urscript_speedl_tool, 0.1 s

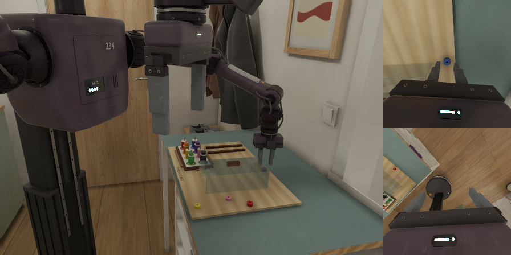R -13 108 368, 0 100 0, -40 0 -92, 110. L 312 503 994, 0 100 0, 100 0 3, 33. Base. Camera 559, 0 34 94, 100 -1 0

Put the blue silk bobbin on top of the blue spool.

speedl(in_tool([0.000, 0.000, 0.000, 0.00, 0.00, 0.00]), a=5) # right
rq_move(0) # right
speedl(in_tool([-0.001, -0.004, 0.026, 0.00, 0.00, 0.00]), a=5) # left
rq_move(178) # left
set_base([0.000, 0.000, 0.00])
